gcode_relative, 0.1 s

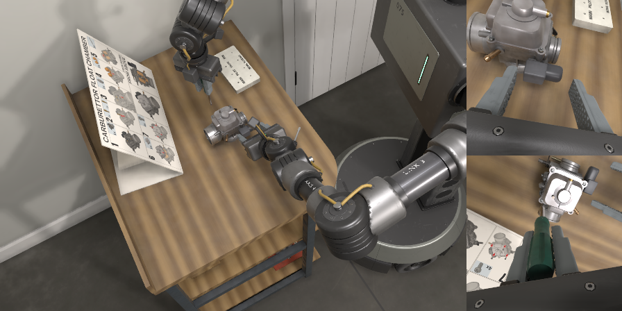R 612 -143 1003, 0 0 -100, -74 68 0, 19. L 516 -60 855, 21 -79 -57, -97 -25 -1, 62. Base. Camera 623 654 1989, -3 -50 -86, -96 26 -12

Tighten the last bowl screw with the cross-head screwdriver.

T1 G91 G1 X-6.0 Y2.6 Z1.1 A0.3 B0.0 C6.1 S14.7
T2 G91 G1 X-2.2 Y6.5 Z11.9 A-1.2 B-1.0 C4.0 S59.0
